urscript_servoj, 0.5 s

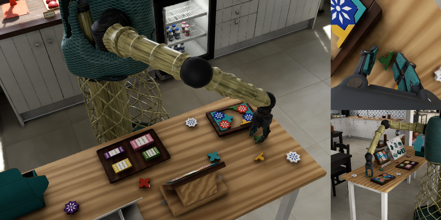R joints 99 30 43 87 -76 -48 -15, 798 -206 812, -1 0 -100, 90 -44 -1, 50. Torso joints 765. Base. Camera 757 -1415 2134, -25 67 -70, 95 29 -6
servoj([1.7253, 0.5164, 0.7465, 1.5165, -1.3333, -0.8462, -0.2617])
rq_move(142)
set_torso([0.765])
set_base([0.000, 0.000, 0.0000])

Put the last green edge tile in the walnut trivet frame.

servoj([1.7184, 0.5120, 0.7419, 1.5144, -1.3475, -0.8328, -0.2500])
rq_move(208)
